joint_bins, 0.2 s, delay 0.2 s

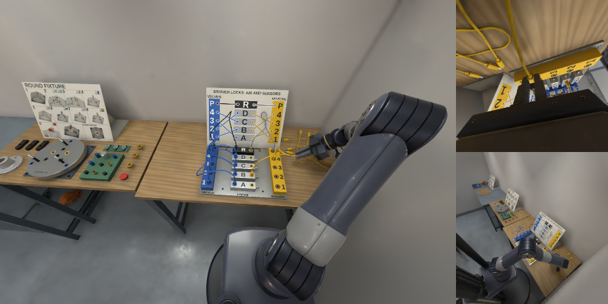R joints 35 47 77 35 80 46, 490 -146 81, 6 65 -76, -100 9 -1, 13. Torso joints 502. Base. Camera 17 157 663, 63 4 -78, 6 -100 0

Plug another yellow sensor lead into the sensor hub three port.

115 112 138 97 121 103 0 128 128 128 128
